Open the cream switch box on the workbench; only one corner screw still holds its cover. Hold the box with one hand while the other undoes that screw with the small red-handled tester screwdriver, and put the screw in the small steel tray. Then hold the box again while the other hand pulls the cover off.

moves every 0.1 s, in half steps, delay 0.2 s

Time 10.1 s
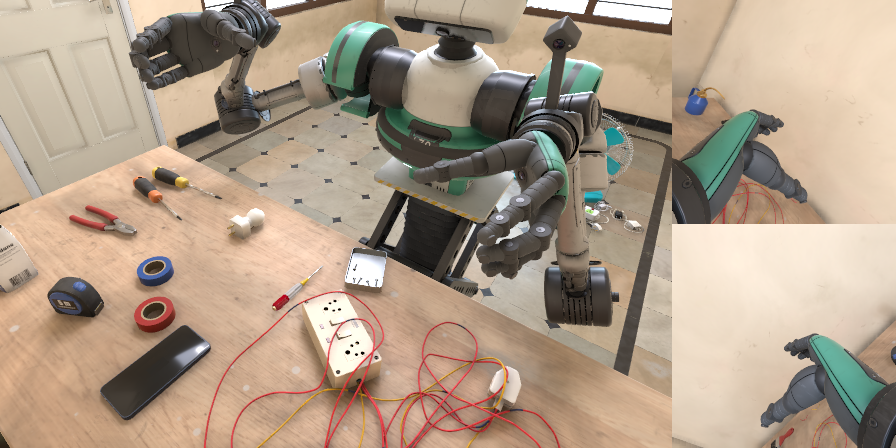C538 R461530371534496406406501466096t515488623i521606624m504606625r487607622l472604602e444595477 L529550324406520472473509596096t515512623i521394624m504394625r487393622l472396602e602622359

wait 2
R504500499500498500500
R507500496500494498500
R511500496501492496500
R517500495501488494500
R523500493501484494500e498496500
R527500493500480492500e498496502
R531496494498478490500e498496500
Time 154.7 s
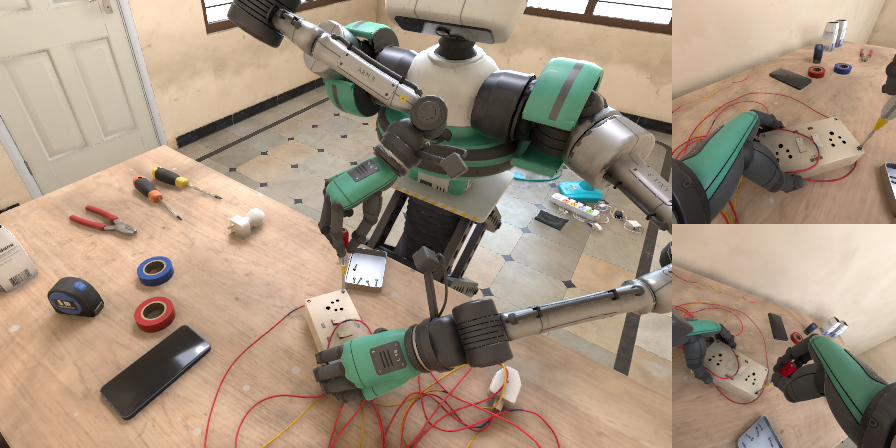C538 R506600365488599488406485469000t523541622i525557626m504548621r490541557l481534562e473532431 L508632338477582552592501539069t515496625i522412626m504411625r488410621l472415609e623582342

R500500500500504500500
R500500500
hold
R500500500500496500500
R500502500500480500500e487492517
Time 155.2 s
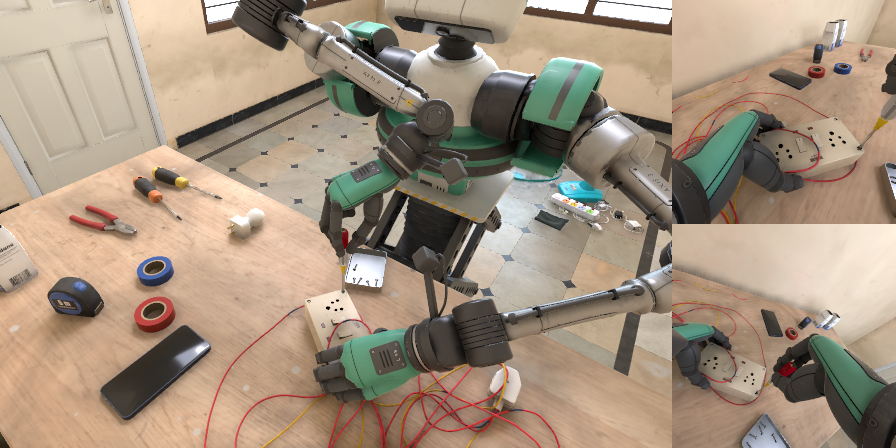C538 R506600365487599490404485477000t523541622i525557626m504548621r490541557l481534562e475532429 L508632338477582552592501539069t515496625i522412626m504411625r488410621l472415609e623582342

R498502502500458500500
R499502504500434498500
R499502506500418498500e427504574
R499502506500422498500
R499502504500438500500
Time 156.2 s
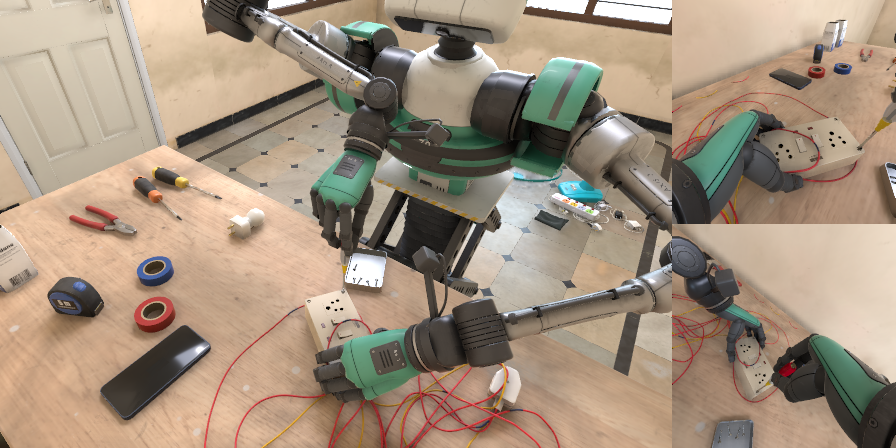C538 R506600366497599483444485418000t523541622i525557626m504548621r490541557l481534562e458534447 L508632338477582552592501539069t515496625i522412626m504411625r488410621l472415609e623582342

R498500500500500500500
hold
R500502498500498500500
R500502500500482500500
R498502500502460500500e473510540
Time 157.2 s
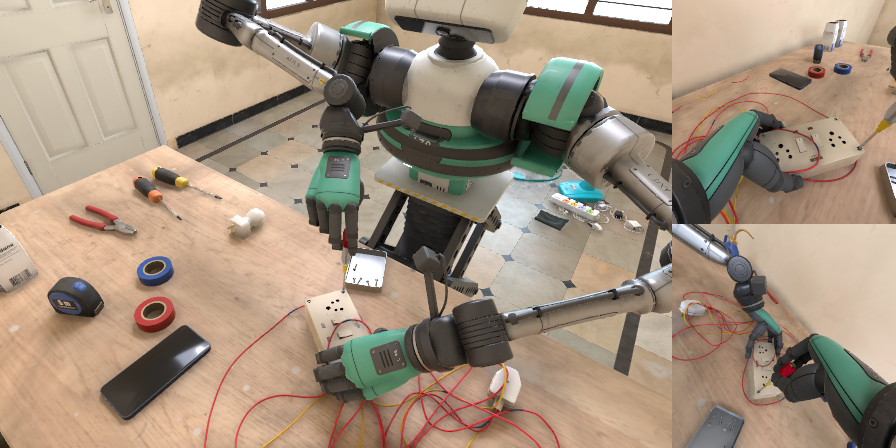C538 R506600366506599485496485401000t523541622i525557626m504548621r490541557l481534562e448541461 L508632338477582552592501539069t515496625i522412626m504411625r488410621l472415609e623582342

R495502497500428498500
R497500494500428500500e479576488 Le496500499
R495500495500422500500e484598469
R495500495500416498500
R497500494500412498500
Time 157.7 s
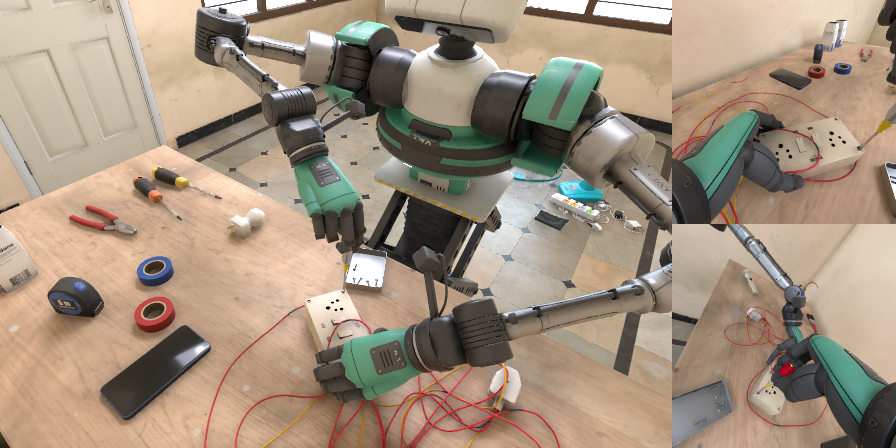C538 R505600366513599491552486416000t523541622i525557626m504547621r490541557l481534562e444551463 L508632338477582552592501539069t515496625i522412626m504411625r488410621l472415609e623582342

R499500494502410498500
R499500494502410498500e536526413
R499500496500412500500
R501500496500412500500
R501502494500412502500e567500405
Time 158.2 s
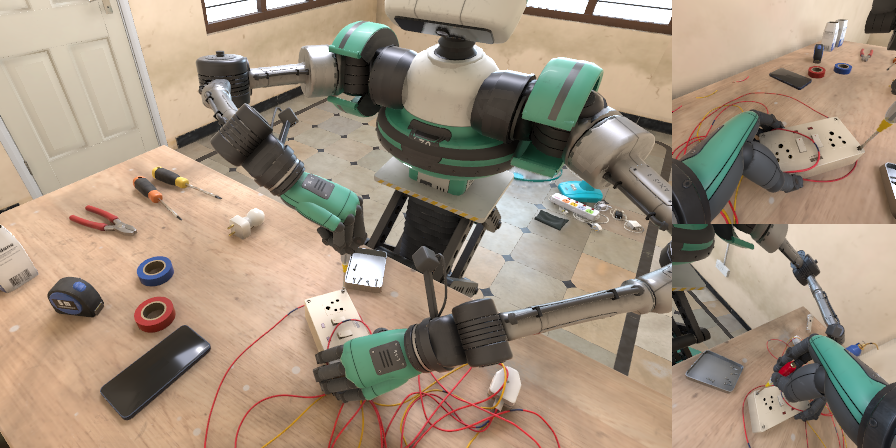C538 R505600365517598504596484477000t523541622i525557626m504547621r490541557l481534562e447567447 L508632338477582552592501539069t515496625i522412626m504411625r488410621l472415609e623582342

R501500494500412502500e576484410
R501500496500416502500
R501500496500428502500e575482434
R502500498500446502500e559476456
R500500498501472504500
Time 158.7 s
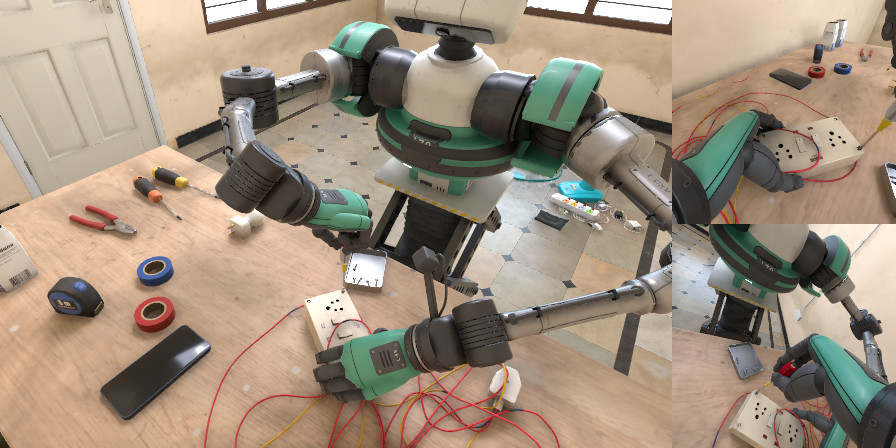C538 R505600365511598514585484550000t523542622i525557626m504547621r490541557l481534562e464567424 L508632338477582552592501539069t515496625i522412626m504411625r488410621l472415609e623582342

hold
R498500500500498502500
hold
hold
R502502500500492500500e509480496
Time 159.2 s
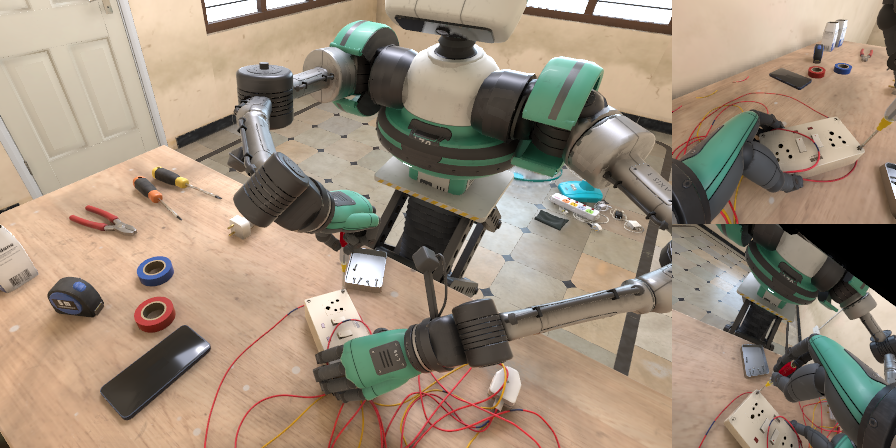C538 R505600365507598516575484565000t523542622i525557626m504547621r490541557l481534562e472563418 L508632338477582552592501539069t515496625i522412626m504411625r488410621l472415609e623582342

R502502500500484500500e522458489
R502502500500474500500e542438484
R500504500500468500500e562424482
R498502500500472500500e570430484 Le498496498
R496502501498480502500e549454492
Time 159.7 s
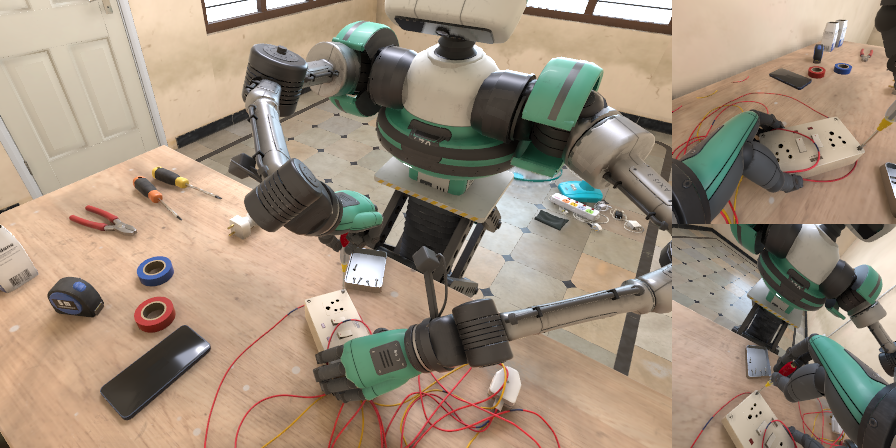C538 R505600365505598517565484574000t523542622i525557626m504547621r490541557l481534562e477556417 L508632338477582552592501539069t515496625i522412626m504411625r488410621l472415609e623582342

hold
R498500500500496500500
hold
R500502500
hold
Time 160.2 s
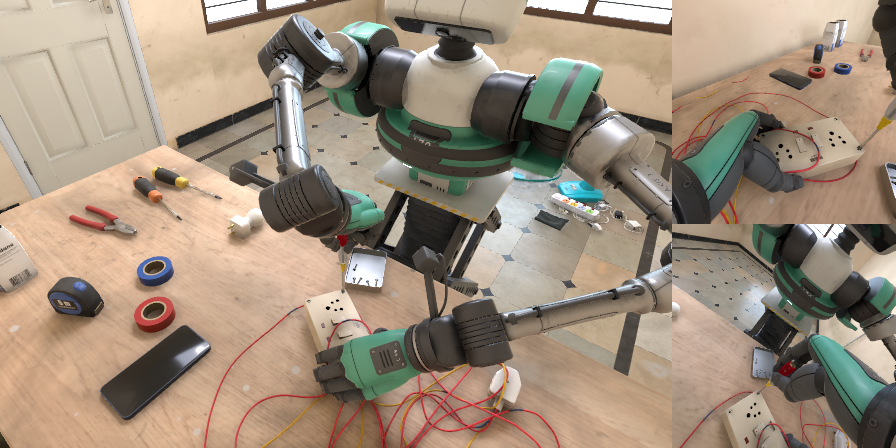C538 R505600365503599516556485582000t523542622i525557626m504547621r490541557l481534562e486546415 L508632338477582552592501539069t515496625i522412626m504411625r488410621l472415609e623582342

hold
R500502502498494500500
R501502504496486501500
R501500506494480501500
R501500504494478501500
R501502504494478501500
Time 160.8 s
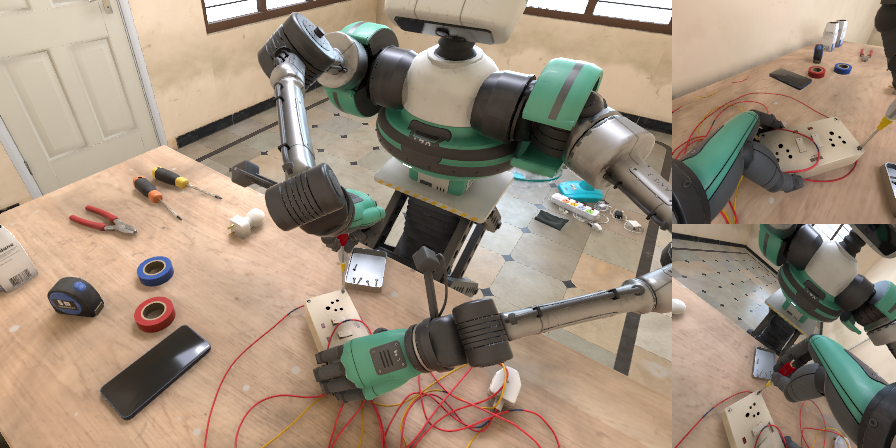C538 R505600365501599514549487586000t523542622i525557626m504547621r490541557l481534562e486545415 L508632338477582552592501539069t515496625i522412626m504411625r488410621l472415609e623582342

R501502504496478501500e512486500
R498502502498486500500
hold
hold
hold
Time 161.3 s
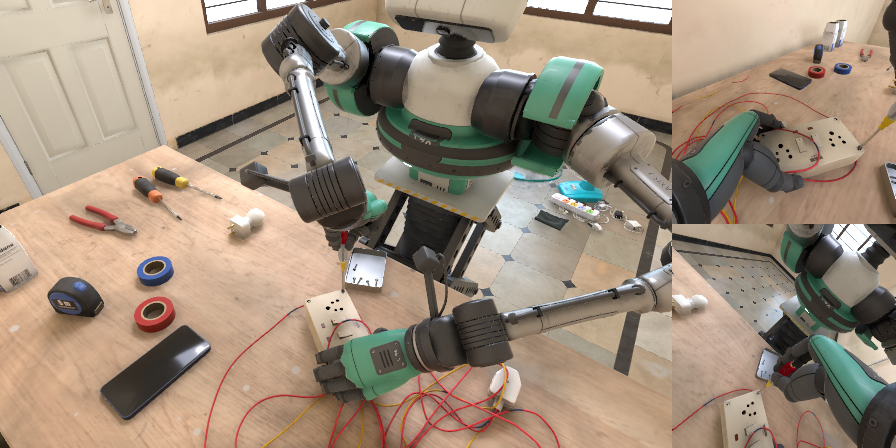C538 R505600366499599511536490593000t523542622i525557626m504547621r490541557l481534562e488542415 L508632338477582552592501539069t515496625i522412626m504411625r488410621l472415609e623582342

R500500500500508500500
R500498500500518500500e478510504
R500494500500520500500
R498492498502520500500e479512506
R499488496504530499500e473516509
R499490496504548497500e454522513
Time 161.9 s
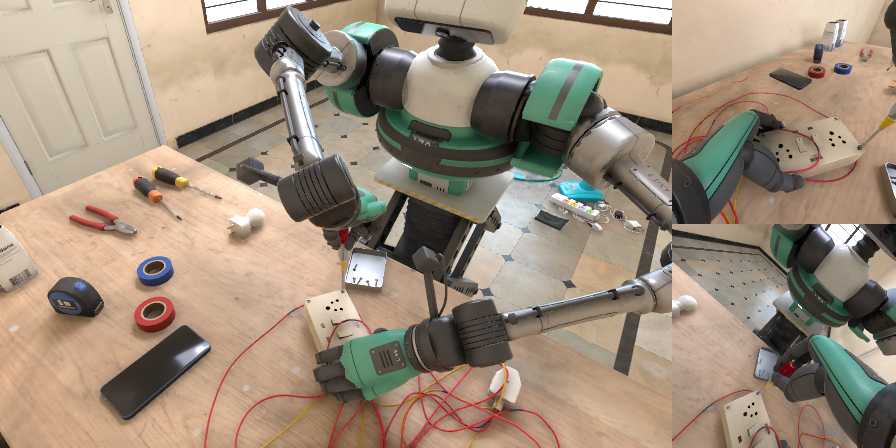C538 R505599366500599511546490588000t523542622i525557626m504547621r490541557l481534562e485544416 L508632338477582552592501539069t516496625i522412626m504411625r488410621l472415609e623582342

R498492498504572497500e423528534
R496492501506594497500e399540555
R496496503504606497500e383550578
R497490505500610498500e385548600
R500498508500604498500e402548605
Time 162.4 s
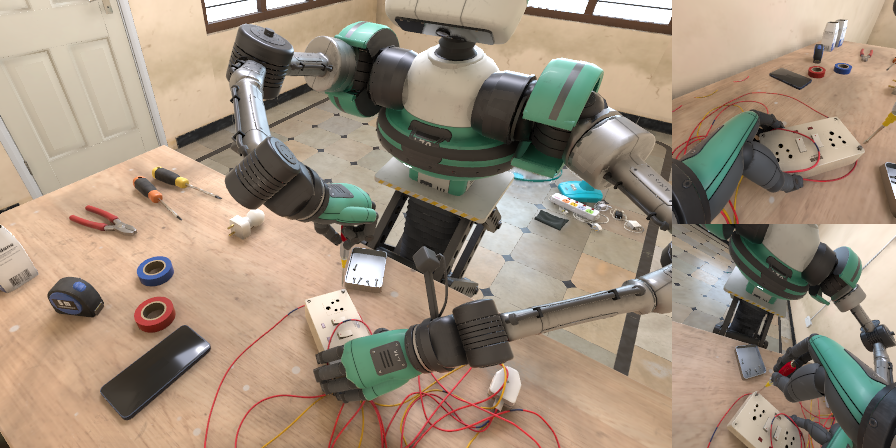C538 R505597365510599512592486538000t523542622i525557626m504547621r490541557l481534562e464552427 L508632338477582552592501539069t516496625i522412626m504411625r488410621l472415609e623581342

R499494506498594498500
R501496504498572498500
R502498502498550498500
R502500502500526498500
hold
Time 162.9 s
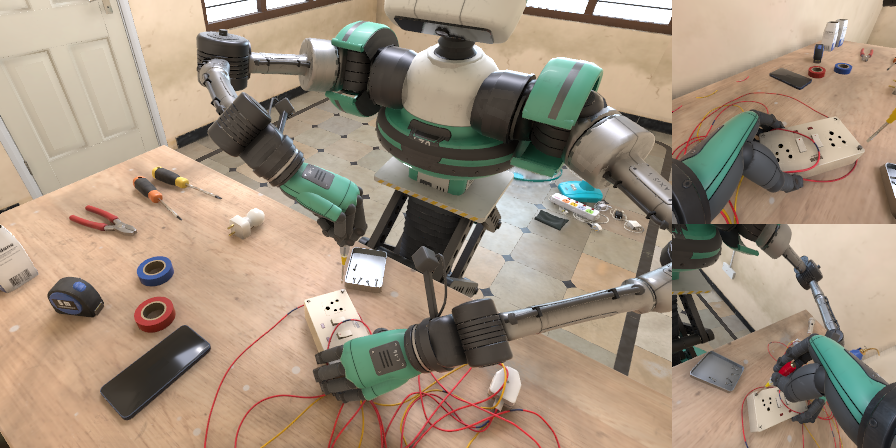C538 R505596366516599502594485470000t523542622i525557626m504547621r490541557l481534562e448558447 L508632338477582552592501539069t516496625i522412626m504411625r488410621l472415609e623582342

R500500500
hold
hold
R496494501497500496500 Lt501475499i499512501m500506500r500501501l501498500
R490488500495498493500 Lt500498502i499496502m500494501r500495501l500489498
R480482502489494486500 Lt499513499i499489500m500486500r500490500l499486496
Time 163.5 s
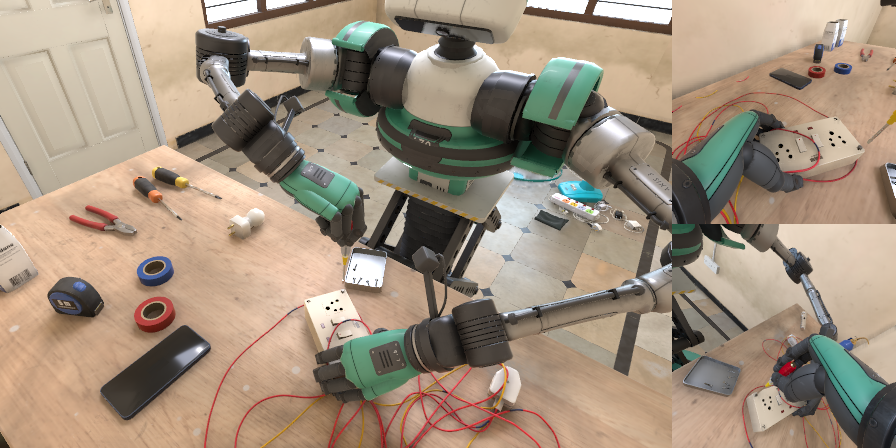C538 R505596366518598500591484463000t523542622i525557626m504547621r490541557l481534562e447557451 L508632338477582552592501539070t516496625i522411626m504410625r488409622l472414609e623582342

R470482502484492479500 Lt500515498i500486498m500486500r500490499l500487494
R457486500480490469500 Lt500514496i500489497m500491499r500489499
R449492500475486464500e488578523 Lt500505498i500492497r500494500
R445502503471484459500e495596515 Lt500499500i500499500r500498500
R444512503469484457500e504602507 L500496500t500498501i500502501m500501500l499496498
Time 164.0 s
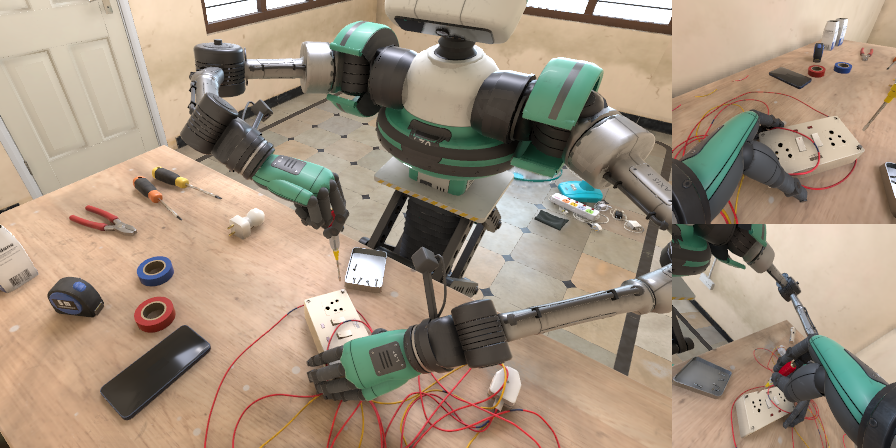C538 R498592366535593489589463472000t523542622i525557626m504547621r490541557l481534562e444564455 L508632338478582552592500539096t515512623i521395624m504395625r488395621l473401605e623582342

R443518501469484457500e514596497 L500492500r500501500
R443522499469482457500e525590483 L500486500
R445524499469482457500e535582469 L500470500
R447526498471484457500e544574457 L500458500
R453524499474486462500e547558448 L500448500
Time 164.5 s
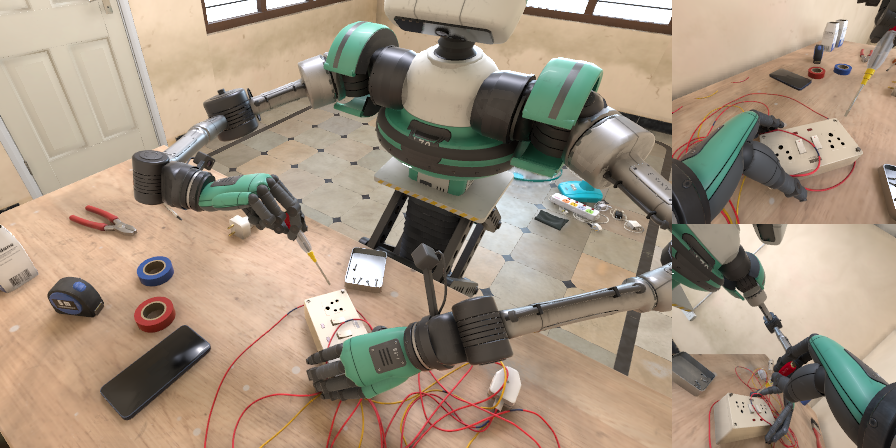C538 R484595366569567473570428501000t523542622i525557626m504547621r490541557l481534562e446588456 L508630338478582552592500539096t515511624i521396625m504396625r488395621l472397603e623581342

R461522498478486470500e546538444 L502448502
R473518497484490479500e537520450 L502456502
R485512497491492485500e526508464 L500468500
R494504499495496493500e513500481 L500482500
hold
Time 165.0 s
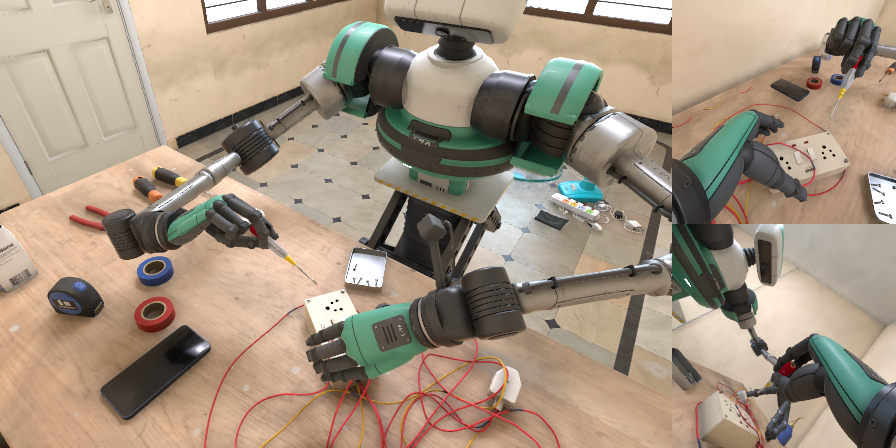C538 R474599366587539471546414523000t523542622i525557626m504547621r490541557l481534562e457602444 L508618338478582552592500539096t515511623i521396625m504396625r488395621l472397603e624578342

hold
hold
hold
Li499500500m500506500r500502500
Li497499500m500526495r500519500l501508504
Lt500501500i495499499m501549476r501551486l503536505
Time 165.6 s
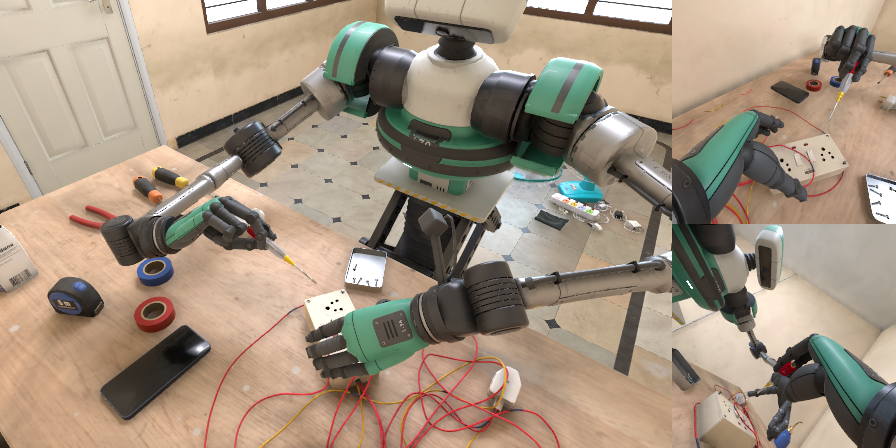C538 R474600366588537471544414525000t523542622i525557626m504547621r490541557l481534562e458602442 L508617338478582552592500539096t515511623i521396625m504396625r488395621l472397603e624577342

Li495498499m502550455r502559456l507560485
Lt500501500m502529461r502538448l506550459
Lr502511463l504523456
Lm500502493l500503476
Lm500500495r500500497l500500493
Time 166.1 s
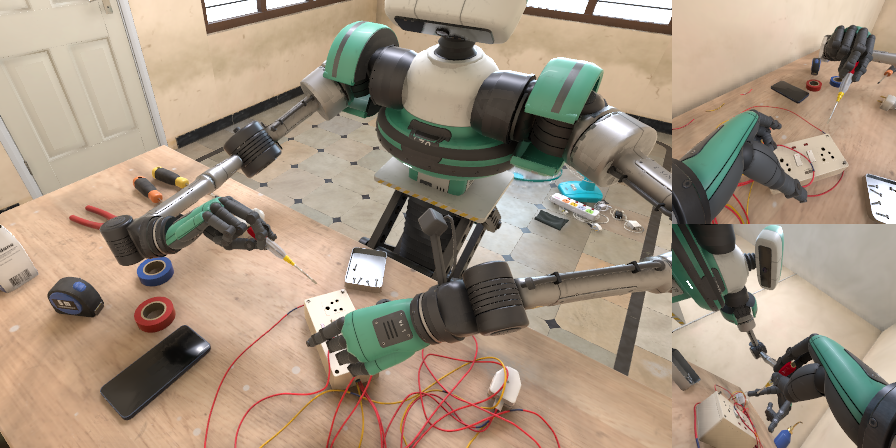C538 R474600366588537471544414525000t523542622i525557626m504547621r490541557l481534562e458602442 L508617338478582552592500539071t515512623i515395624m506456581r490460574l479462577e624577342

Lt500498501i500503501m500500496r500500499l500499495
L498496502496504503500t500493501i500508502
L499492504489510508500t500489501i500511501
L500484510480516512500t500487501i500512501
L500480512473522518500i500511500
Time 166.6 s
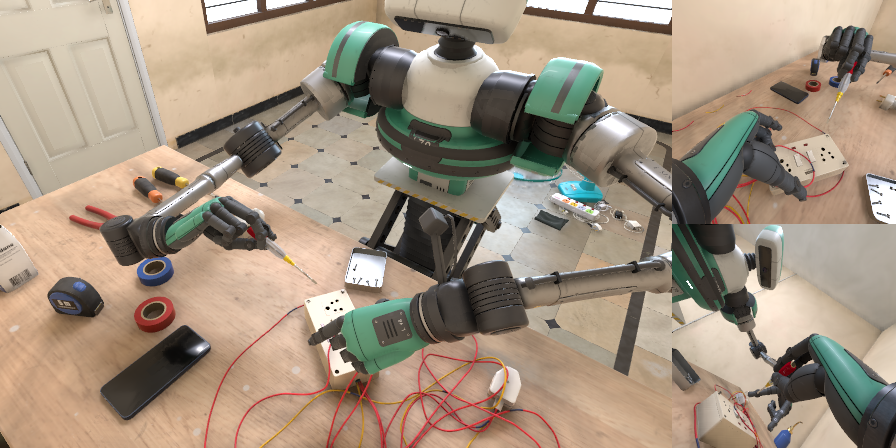C538 R474600366588537471544414525000t523542622i525557626m504547621r490541557l481534562e458602442 L508616339478583551593502537064t515508624i515401625m506456574r490460566l479461560e624577342

L497474517464528523500i500512500
L498472519458534527500t500497499i500511500
L500470520456536527500t500492499i500511500
L500472520456536527500t500491500i500512500
L500474518455536529500t500491500i500505500
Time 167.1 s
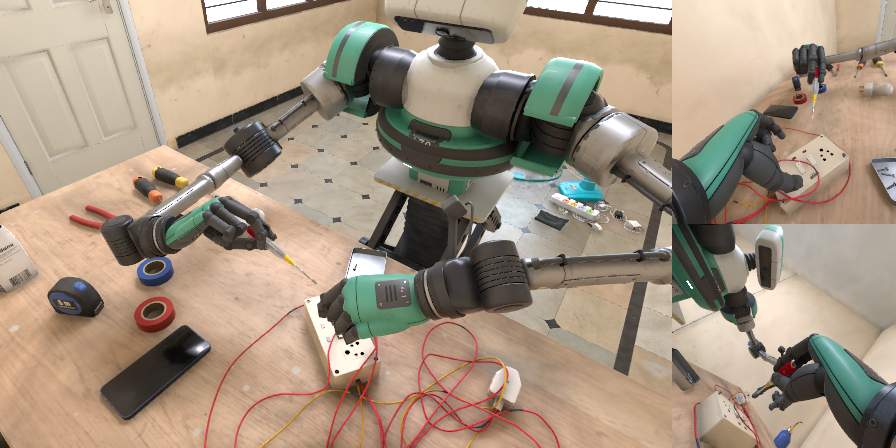C538 R474600366588537471544414525000t523542622i525557626m504547621r490541557l481534562e458602442 L507611342471590531596527510041t515495625i515420626m506456574r490460566l479461559e627578343

L500476518455536529500t500490500i500504500
L500478518457536529500t500491500
L500480518456536527500t500499499i500506499
L500482518454536527500t501488497i502516496m500500498r500500498l500500498e505508503
L500482518455538529500t500496500i499500500m500500501r499500500l501500500e505508503
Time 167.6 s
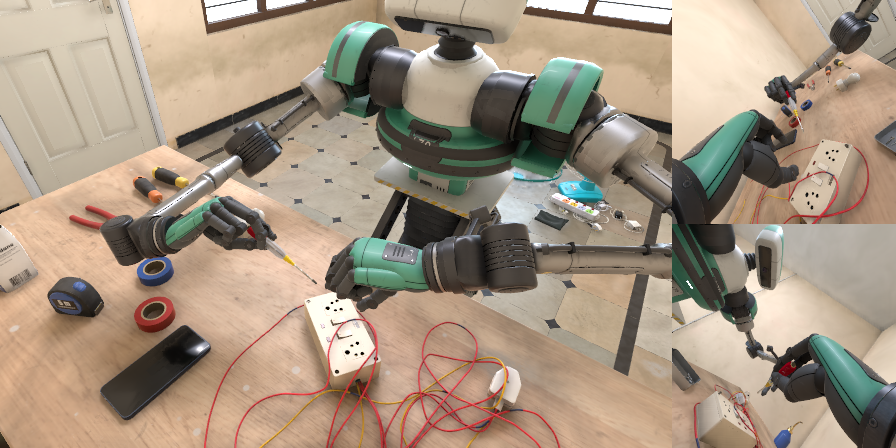C538 R474600366588537471544414525000t523542622i525557626m504547621r490541557l481534562e458602442 L506604345453588507582546465022t515480625i515429626m506456574r490460566l479461559e630580345

L500484518455538529500t500490499i500506499m500500499r500500499l500500499
L501486516454536527500t499503501i499492501m500500501r500500501l500500501
L501492516456536527500i500494501
L499492516457536529500t500504501
L499494515455536529500
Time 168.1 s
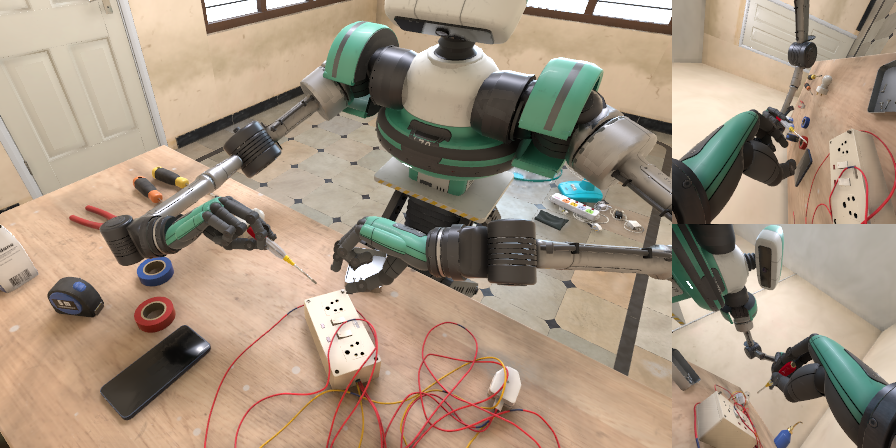C538 R474600366588537471544414525000t523542622i525557626m504547621r490541557l481534562e458602442 L506600349432573492552540425013t515474624i515434625m506457574r490460565l478461559e631583346

L499494515454536527500
L499496515454538527500
L499498515454538527500e487512498
L498500513455536529500e489510498
L498500513455536529500
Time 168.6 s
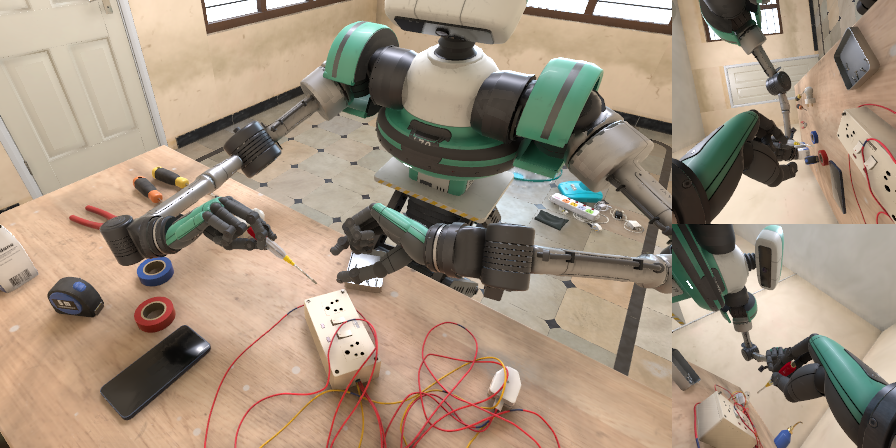C538 R474600366588537471544414525000t523542622i525557626m504547621r490541557l481534562e458602442 L505597353413549493515513402018t515477625i515430626m506457574r490460566l478461559e629589346

L498502513456536527500
L494502511458534525500
L486506511465528521500
L478508512471522518500
L468512514480514512500
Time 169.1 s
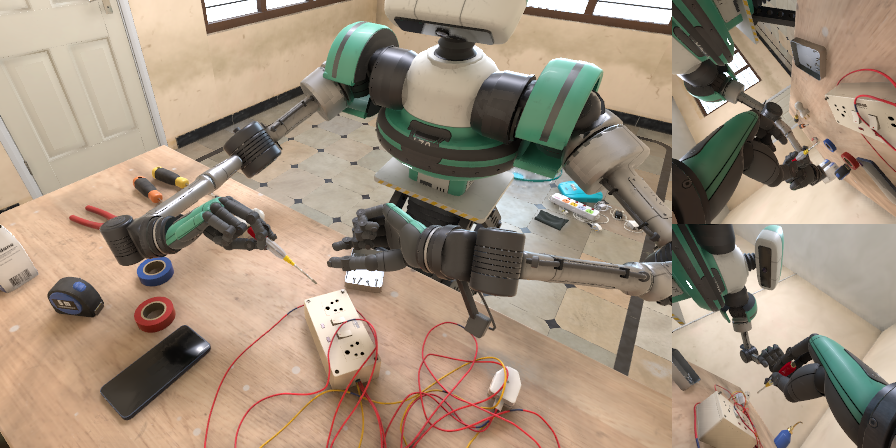C538 R474600366588537471544414525000t523542622i525557626m504547621r490541557l481534562e458602442 L504597357404526508486475404018t515477625i515430626m506457574r490460566l478461559e625592346

L460516514489508506500
L460516512496504503500e462508495
L463516511e469504496
L473510509
L483506505
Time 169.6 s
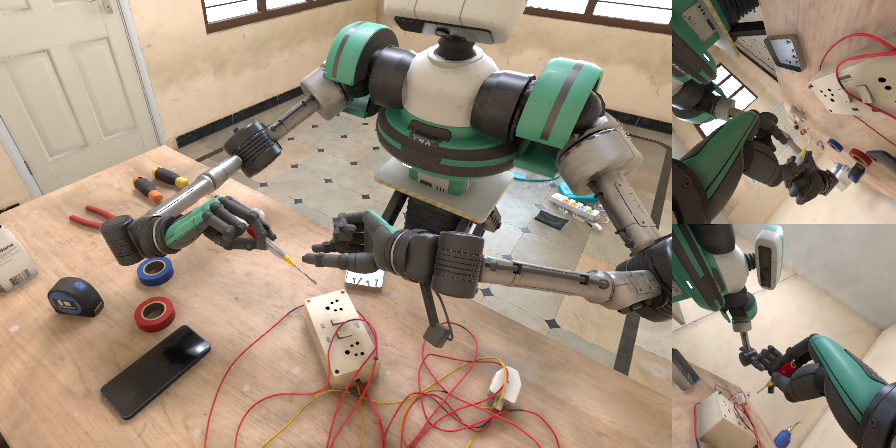C538 R474600366588537471544414525000t523542622i525557626m504547621r490541557l481534562e458602442 L494601361403519515479462410018t515477625i515430626m506457574r490460566l478461559e616596344

L493502504
hold
hold
hold
L496500501
L492502502
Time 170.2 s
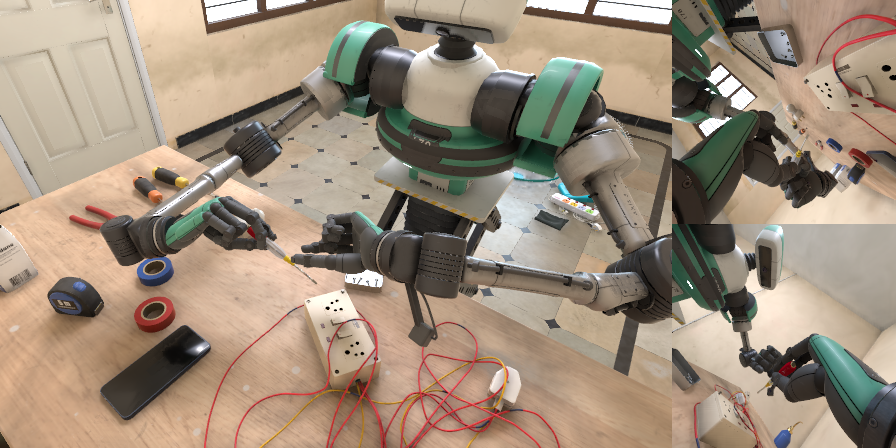C538 R474600366588537471544414525000t523542622i525557626m504547621r490541557l481534562e458602442 L491602362403520514479462410018t515477625i515430626m506457574r490460566l478461559e612597344

L484502501
L476504503
L472504503
L474504505
L480502502
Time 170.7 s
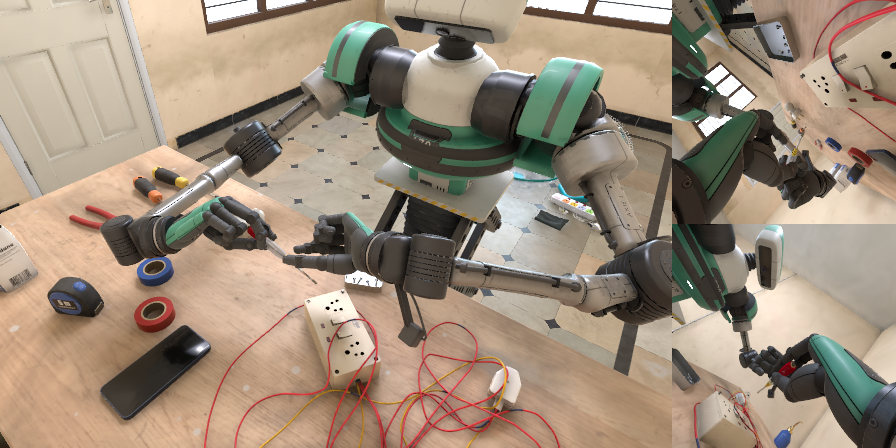C538 R474600366588537471544414525000t523542622i525557626m504547621r490541557l481534562e458602442 L486603362403520514479462410018t515477625i515430626m506457574r490460566l478461559e608598344

L488502502
L494500501
hold
hold
hold
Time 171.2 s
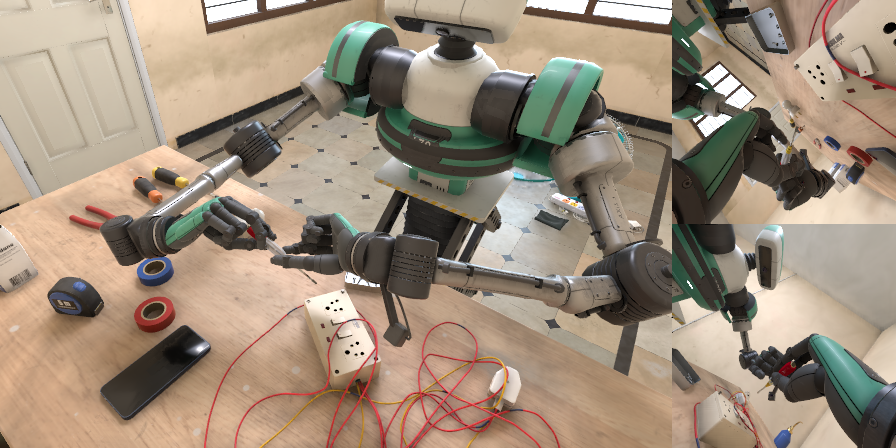C538 R474600366588537471544414525000t523542622i525557626m504547621r490541557l481534562e458602442 L483604363403520514479462410018t515477625i515430626m506457574r490460566l478461559e605599344

Lt500494500i500505500
hold
Lt500494500i500506500
Lt500495500i500506500
Lt500496500i500506500
Lt500495500i500506500
Lt500495500i501506500
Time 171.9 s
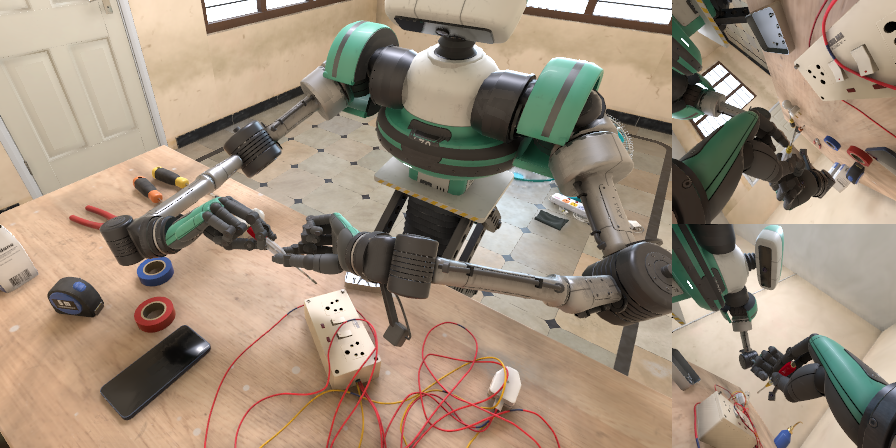C538 R474600366588537471544414525000t523542622i525557626m504547621r490541557l481534562e458602442 L483603363403520514479462410007t515469625i516436626m506457574r490460566l478461559e605599344

Lt499499499i500502499
Lt500494497i501507497m500500499r500500499l500500499
Lt501488496i502512495m500500497r500500497l501500497
Lt502484495i503515495
Lm500500497r500500497l501499497
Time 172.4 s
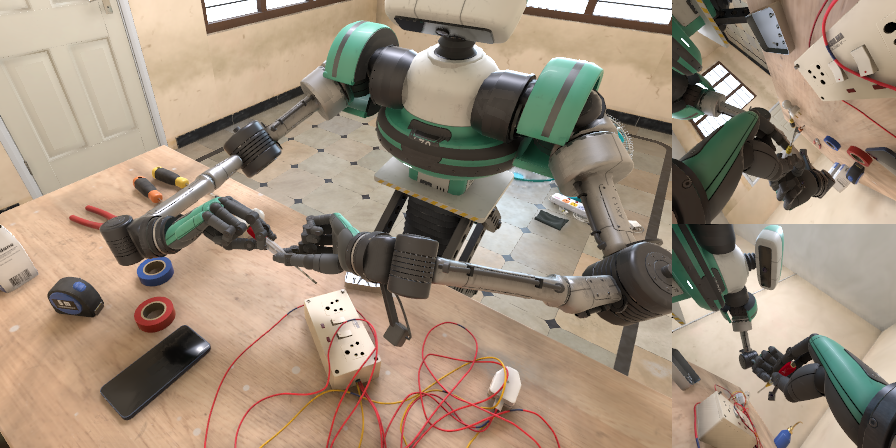C538 R474600366588537471544414525000t523542622i525557626m504547621r490541557l481534562e458602442 L483604363403520514479462410002t515466624i516442625m506456574r490460565l478461559e605599344

Lt501491497i501509497m500500497r500500497
Lt500495498i500506498m500500497r500500497l500500498
Lm500500497r500500497l500500498
Lt500494498m500500497l500500498
Lm500500497r500499498l500499498
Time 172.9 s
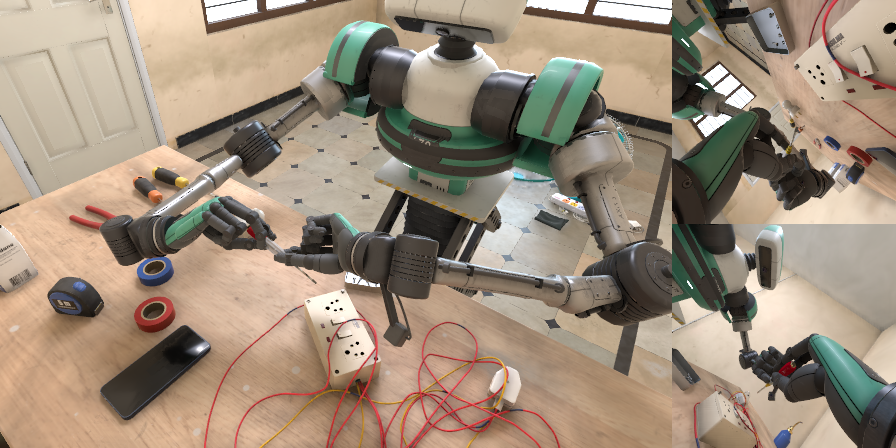C538 R474600366588537471544414525000t523542622i525557626m504547621r490541557l481534562e458602442 L483604363403520514479462410000t516465624i516443625m506456569r490460561l479460555e605599344

hold
Lm500499498l500499499
Lt501493498m500499498r499499499
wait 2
Rt497510496i498491497m500498499
Rt499500500i500499500m500499500l500501500
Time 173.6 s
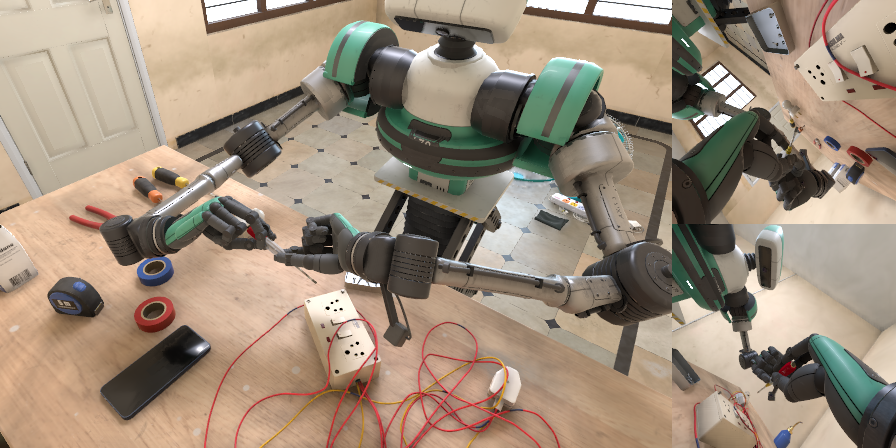C538 R474600366588537471544414525000t523542622i525557626m504547621r490541557l481534562e458602442 L483604363403520514479462410001t516465624i516443625m507455564r490458557l478459552e605599344

Rt500499500i500501500m500501500l500501500
Rt500499500i499501500m500502500l501500500
Rt499498500i499502499m500503500l501499500
Rt499497500i499502499m500503500
Rt495488501i499509498m500514502r500500503l500502499
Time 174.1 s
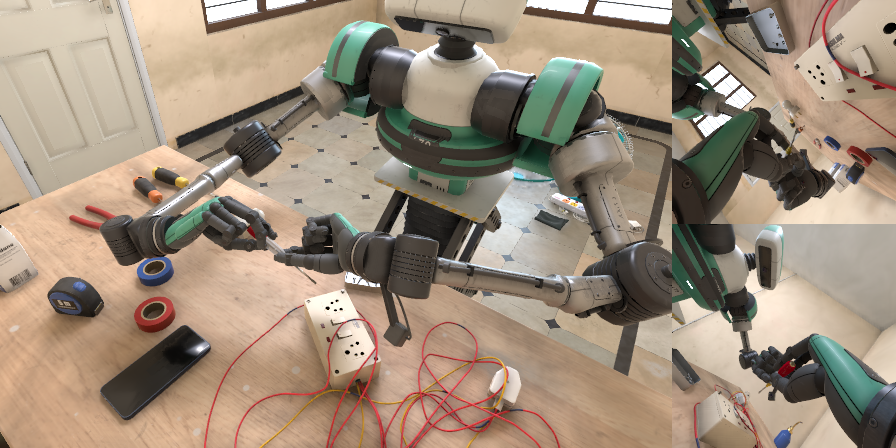C538 R474600366588537471544414525000t524540622i526560627m504549621r490541557l480534562e458602442 L483604363403520514479462410001t515465624i516443625m507455564r490458557l478459552e605599344

Rt494484502i499514498m501524504r500499504
Rt494488502i499513498m502526504l500504498
Rt496494501i498507499m502520502r500500505l500503499
Rt497498500i499499501m501502501l500503499 Lr500499499
Ri500496501m500494501r500501503l500501500
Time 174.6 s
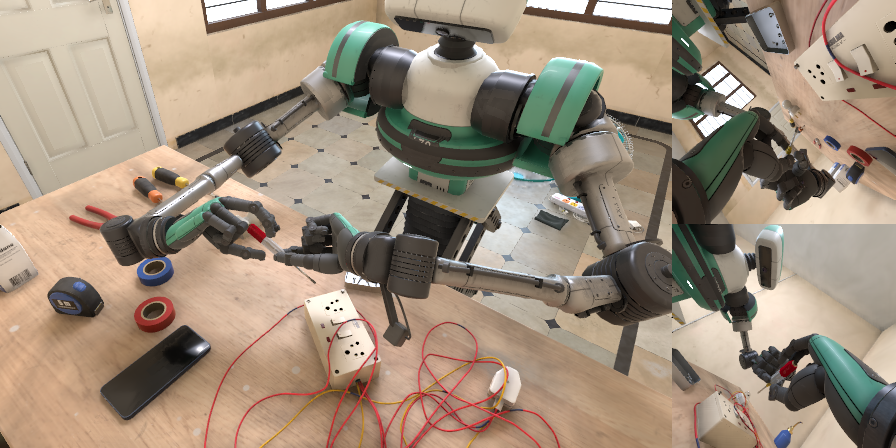C538 R474600366588537471544414525036t517524624i524575624m505575625r490540561l479537560e458602442 L483603363403520514479462410001t515465624i516443625m507455564r490458557l478459552e605599344

Rt499499500i501496501r500500502 Lt502492498i501507498m500500499r500499499l500500499
Rr500500502
Ri500499500 Li501508497r500499499
Lt501491498i501509497
R498498500
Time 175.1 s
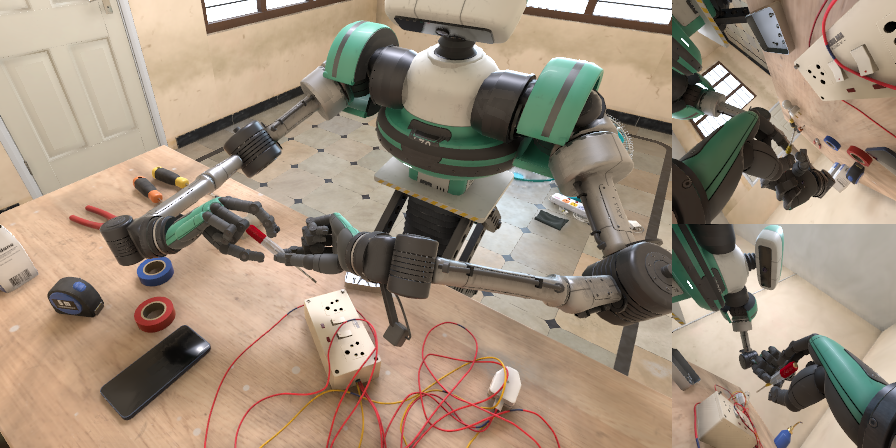C538 R474600366588537471544414525034t515523624i524572625m506572626r490540566l479538560e458602442 L483603363403520514479462410001t516465624i516443625m507455563r490457556l478459551e605599344

R493494504 Lt501490497
R485488507 Li501510497
R478484512 Lt501490497
R469478516 Li502511496
R461474518
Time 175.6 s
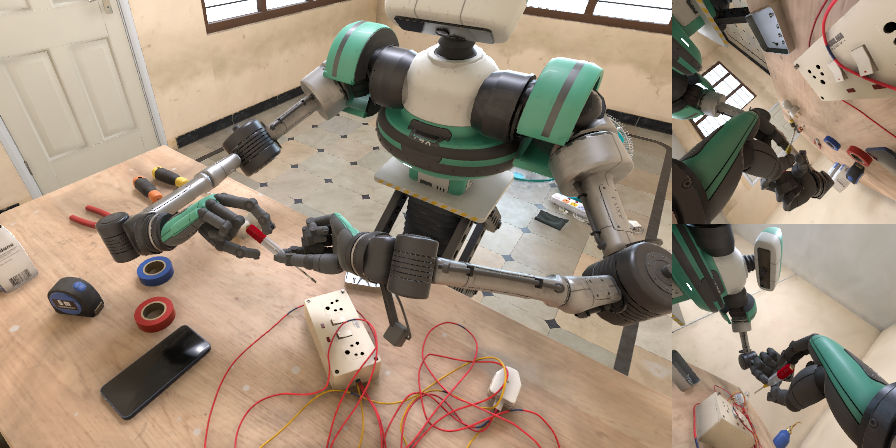C538 R471598367588537471544414525034t515522624i524571625m506572626r490540566l479538560e458601442 L483604363403520514479462410000t516464624i516443626m507455563r490457556l478459551e605599344

R459474518
R465476517e484472501 Lt501489496
R474480513502498500500e481464506
R482488510e483466507
R489494506500500500500e489478506
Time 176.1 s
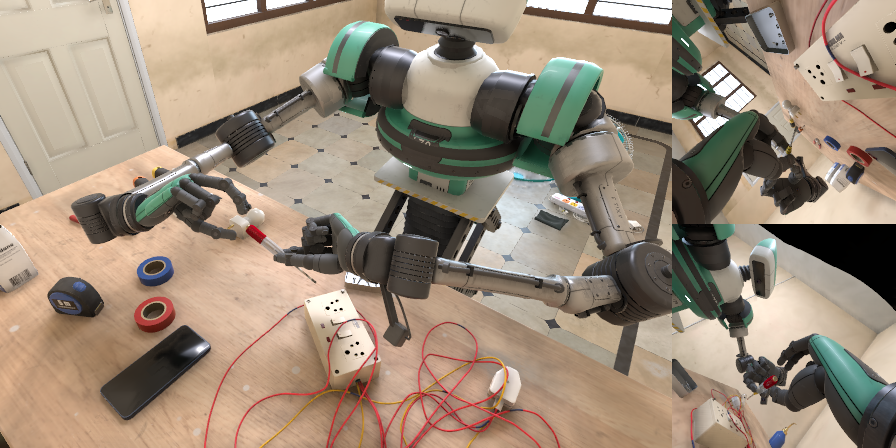C538 R462592371588537471544414525034t515522624i524571625m506572626r490540566l479538560e455596442 L483604363403520514479462410000t516464624i516444625m507455563r490457556l478459551e605599344

hold
R500498502
hold
hold
Rt500499500i500502500m500499499
Rt500492501i499510502m500491494
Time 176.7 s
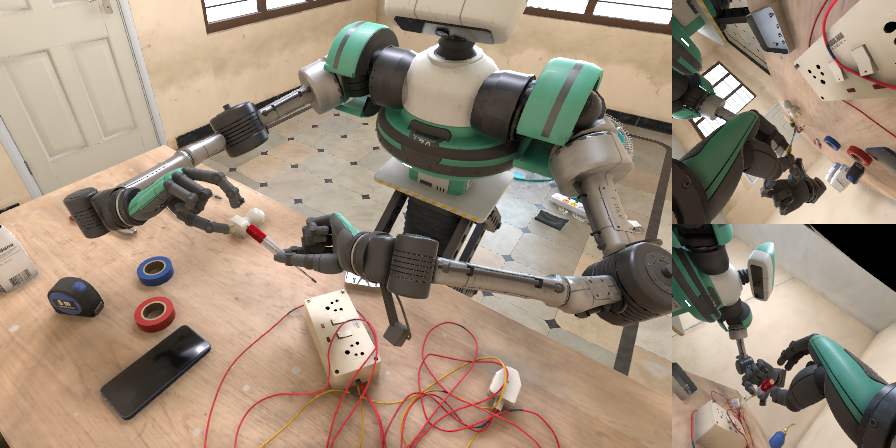C538 R460591372588537471544414525034t515522624i524572625m506572626r490540566l479538560e452591444 L483604363403520514479462410000t516464624i516444625m507455563r490457556l478459551e605599344

Rt500480502i496522502m499476477
Rt500471500i495528499m500476463
Rt500475497i494522496m500486463
Rt500485497i495511497m501495478
Rm501498490
Rm501499494
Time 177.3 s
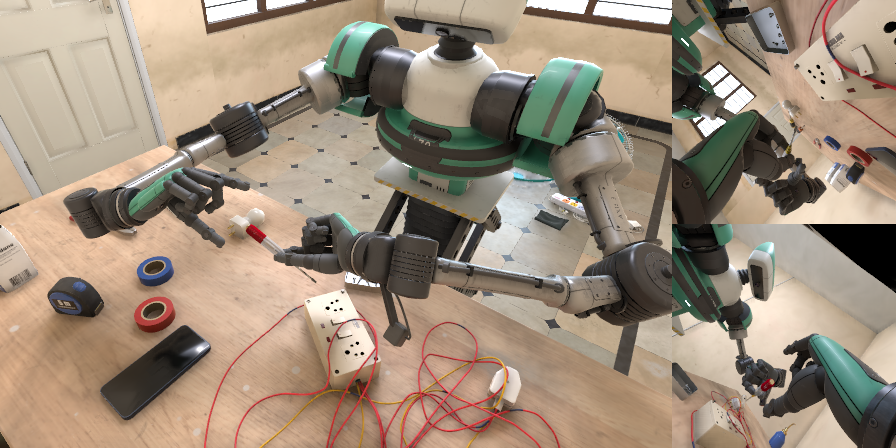C538 R460591372589537471544414525067t515492624i517603625m506545583r490540566l479538560e452591444 L483604363403520514479462410000t516464624i516444625m507455563r490457556l478459551e605599344

hold
R500498500502502502500t500505501i500490501 L500500502502496498500
R498498502503502506500t500511501i500484501 L501502506505492493500
R497496507507506513500t500513501i500485496e490502520 L502506510507484486500
R498494509512510520500t500511498i500487487 L503508516512472479500
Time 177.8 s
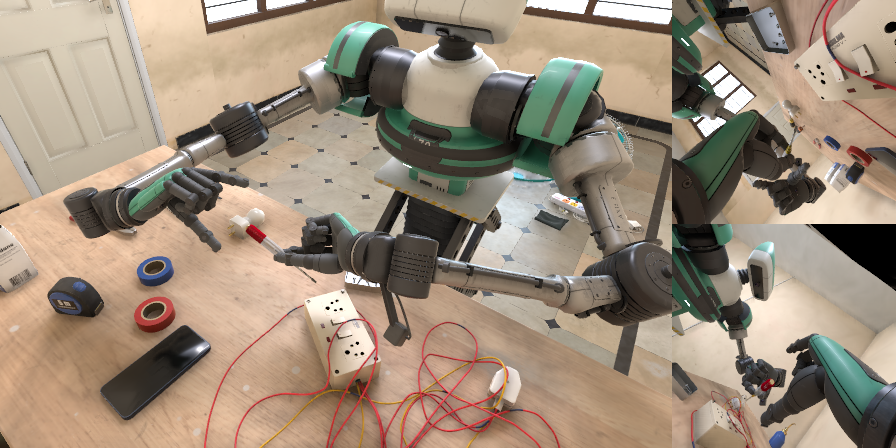C538 R460591372588537471544414524068t515489623i515602625m507543575r490540566l479538560e452591444 L483604363403520513480463410000t516464624i516444625m507455563r490457556l478459551e605599344

R496490513517512525500t500511493i501488484e482504542 L502512522517462474500
R497490515520514531500t500513484i501490488 L503516528520454469500e514466489
R497490515521518533500t501510485i501490495 L502522530522448467500
R499492516521518535500t501510490i501491499 L502524530522444469500t502489497i502511496
R501496516523518534500t501511496i501489500 L502532532521442471500t502488496i502512495
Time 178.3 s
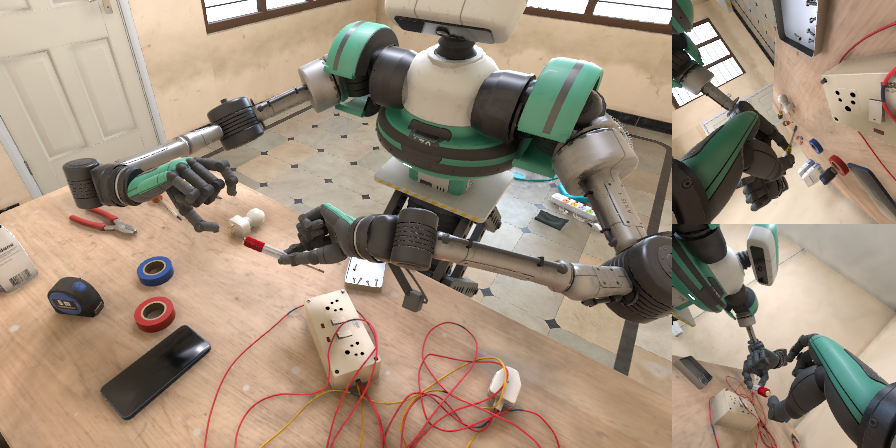C538 R459590374577556470561421510034t516511617i516576609m507543575r490540566l479538560e448591452 L484608367408539491499476403000t516464624i516444625m507455563r490457556l478459551e608594342

R503496516523518534500t501510499i501495500 L500534533520440478500t502486495i502514494
R505500515523518534500t501509500i501496500 L500540531521438484500t502485495
R509502515521516537500t500506500i500498500 L500546531522436488500t502484494i502515494
R513506514521516537500t500501499i500498499l500501499 L500550529521438494500
R515508515523516534500t500501498i501493497m500500498r500500499l500501498 L499552525518446498500
